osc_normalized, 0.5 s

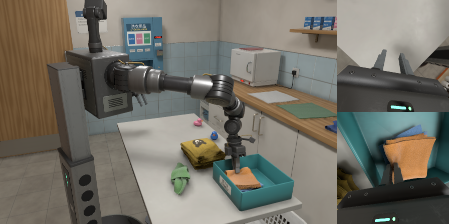R 446 -556 858, -8 -24 -97, -31 -91 25, 8. L 448 256 980, 13 -47 -87, -97 -26 -1, 35. Base. Camera -433 -1229 1533, 56 76 -34, 80 -60 -2

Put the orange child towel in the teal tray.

[0.003, 0.006, -0.012, 0.029, -0.013, -0.002, 0.68, 0.000, 0.000, 0.000, 0.000, 0.000, 0.000, 0.36, 0.000, 0.000, 0.000]
